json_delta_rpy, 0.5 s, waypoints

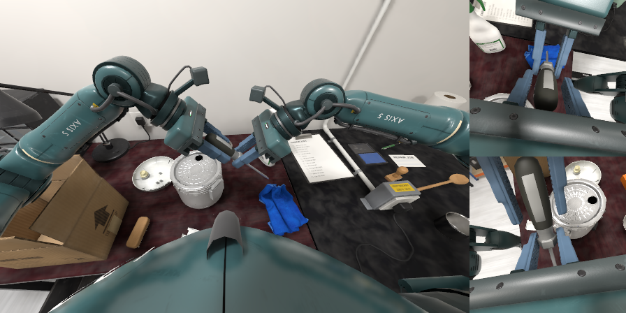R 367 -22 293, -1 71 -71, 100 1 0, 28. L 364 11 326, 1 -68 -73, -100 -1 -1, 46. Base. Head -2 47. Camera 109 -4 577, 68 -3 -74, -4 -100 0

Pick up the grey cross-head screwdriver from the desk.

{"right": {"position": {"x": 0.3, "y": -0.1, "z": 0.1}, "rotation": {"roll": 0.1, "pitch": 0.0, "yaw": 0.0}, "grip": 0.00}, "left": {"position": {"x": 0.7, "y": 0.4, "z": 0.6}, "grip": 0.01}, "base": {"forward": -0.1, "left": 0.0, "turn_left": 0.0}}
